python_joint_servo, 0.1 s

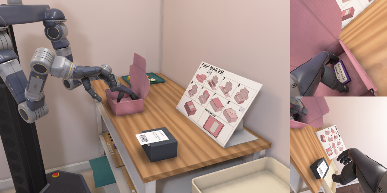R joints 7 31 15 109 39 -91 -64, 551 -217 1107, 57 0 -82, 53 76 37, 47, tips 15 16 124, 21 78 126, 4 78 126, -13 78 122, -28 81 109. L joints 15 13 -34 96 -23 -85 53, 490 184 872, 0 0 -100, -82 -58 0, 92, tips 15 7 124, 21 -100 125, 4 -100 125, -12 -100 121, -28 -99 105. Torso joints 650. Base. Camera 895 -950 1419, -23 90 -38, 97 25 0
right.servo_j([0.123, 0.548, 0.260, 1.895, 0.686, -1.586, -1.114])
right.gripper.move(0.047)
right.move_thumb(0.015, 0.016, 0.124)
right.move_index(0.021, 0.078, 0.126)
right.move_middle(0.004, 0.078, 0.126)
right.move_ring(-0.013, 0.078, 0.122)
right.move_little(-0.028, 0.081, 0.109)
left.servo_j([0.260, 0.222, -0.600, 1.683, -0.396, -1.484, 0.922])
left.gripper.move(0.092)
left.move_thumb(0.015, 0.007, 0.124)
left.move_index(0.021, -0.100, 0.125)
left.move_middle(0.004, -0.100, 0.125)
left.move_ring(-0.012, -0.100, 0.121)
left.move_little(-0.028, -0.099, 0.105)
torso.move(0.650)
base.move(0.000, 0.000, 0.000)

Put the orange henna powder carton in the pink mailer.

right.move_little(-0.028, 0.080, 0.109)
left.servo_j([0.248, 0.257, -0.592, 1.740, -0.378, -1.566, 0.894])
left.gripper.move(0.093)
left.move_ring(-0.012, -0.101, 0.121)
left.move_little(-0.028, -0.100, 0.104)
